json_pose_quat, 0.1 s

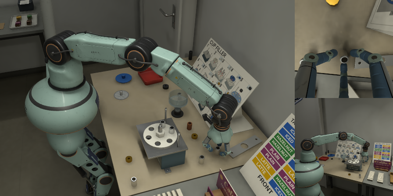R 514 -453 833, 10 10 -99, 96 -26 7, 35, tips 0 -26 147, 22 12 146, -22 13 147. Base. Camera 25 -1126 1727, 22 75 -62, 96 -29 -2
{"arm": {"position": [0.514, -0.453, 0.833], "rotation": [0.011, -0.791, -0.608, -0.071], "gripper": 0.035, "thumb": [0.000, -0.026, 0.147], "index": [0.022, 0.012, 0.146], "middle": [-0.022, 0.013, 0.147]}, "base": [0.000, 0.000, 0.000]}

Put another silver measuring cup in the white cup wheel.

{"arm": {"gripper": 0.022, "thumb": [0.000, -0.017, 0.147], "index": [0.014, 0.008, 0.146], "middle": [-0.014, 0.008, 0.147]}}
